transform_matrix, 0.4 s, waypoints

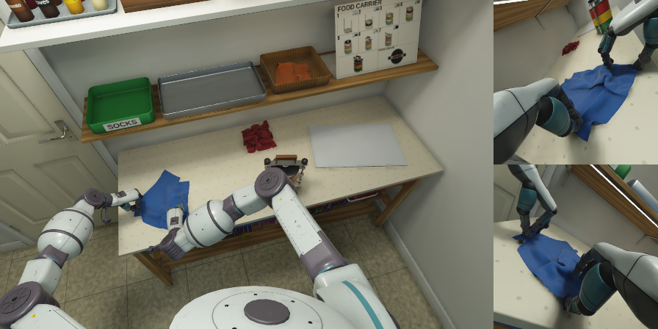R 663 202 833, 32 -5 -94, 94 -13 33, 52, tips 21 22 153, 30 94 154, 6 94 154. L 785 379 837, 3 -5 -100, -52 85 -6, 0, tips 16 -51 153, 29 -57 153, 4 -64 156. Base. Camera 49 21 2036, 56 -14 -81, -27 -96 -2
right matrix: 0.139 0.936 0.324 0.663 0.990 -0.130 -0.049 0.202 -0.003 0.328 -0.945 0.833; gripper: 0.052; thumb: 0.021 0.022 0.153; index: 0.030 0.094 0.154; middle: 0.006 0.094 0.154
left matrix: -0.851 -0.524 0.032 0.785 -0.525 0.849 -0.053 0.379 0.001 -0.062 -0.998 0.837; gripper: 0.000; thumb: 0.016 -0.051 0.153; index: 0.029 -0.057 0.153; middle: 0.004 -0.064 0.156
base: 0.000 0.000 0.000

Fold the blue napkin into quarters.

right matrix: 0.139 0.934 0.329 0.663 0.990 -0.129 -0.051 0.202 -0.005 0.333 -0.943 0.829; gripper: 0.056; thumb: 0.022 0.018 0.154
left matrix: -0.841 -0.541 0.034 0.797 -0.542 0.839 -0.053 0.394 0.000 -0.063 -0.998 0.836; thumb: 0.024 -0.079 0.142; index: 0.029 -0.044 0.147; middle: 0.006 -0.052 0.149
